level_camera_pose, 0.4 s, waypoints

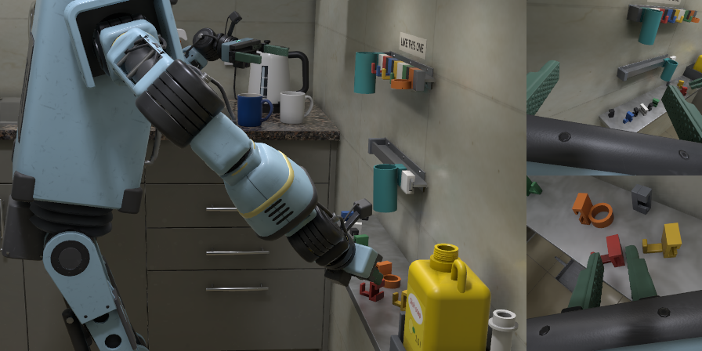R 198 516 1275, 53 58 62, 76 0 -65, 25. L 23 202 1989, 81 7 -59, -59 9 -80, 110. Base. Camera 572, 0 25 97, 100 -2 0
R550629569553558562576500435025 L506551747581507441441509420110 B500500500

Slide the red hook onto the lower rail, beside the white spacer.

R553635573552558563577500436025
